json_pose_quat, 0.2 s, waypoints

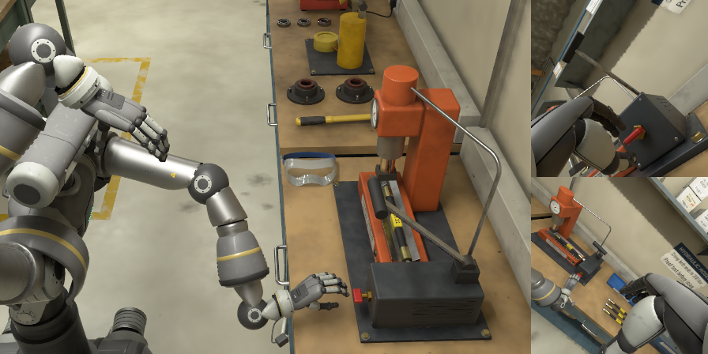R 377 -210 595, 0 0 -100, 100 0 0, 81, tips 13 -10 103, 18 89 104, 3 90 105, -11 90 102, -24 88 86. L 756 -74 58, 85 21 -49, -47 -12 -87, 29, tips 13 -19 104, 18 -60 105, 3 -60 105, -11 -60 102, -23 -62 92. Camera 568 -963 1146, 2 78 -63, 100 -3 -1
{"right": {"position": [0.377, -0.210, 0.595], "rotation": [0.000, 0.708, 0.706, 0.000], "gripper": 0.081, "thumb": [0.013, -0.010, 0.103], "index": [0.018, 0.089, 0.104], "middle": [0.003, 0.090, 0.105], "ring": [-0.011, 0.090, 0.102], "little": [-0.024, 0.088, 0.086]}, "left": {"position": [0.756, -0.074, 0.058], "rotation": [0.398, -0.679, 0.531, -0.312], "gripper": 0.029, "thumb": [0.013, -0.019, 0.104], "index": [0.018, -0.060, 0.105], "middle": [0.003, -0.060, 0.105], "ring": [-0.011, -0.060, 0.102], "little": [-0.023, -0.062, 0.092]}}

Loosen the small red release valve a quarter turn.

{"left": {"position": [0.788, -0.074, 0.056], "rotation": [0.398, -0.680, 0.532, -0.310], "gripper": 0.023, "thumb": [0.013, -0.022, 0.104], "index": [0.018, -0.057, 0.105], "middle": [0.003, -0.056, 0.105], "ring": [-0.011, -0.057, 0.102], "little": [-0.023, -0.059, 0.092]}}
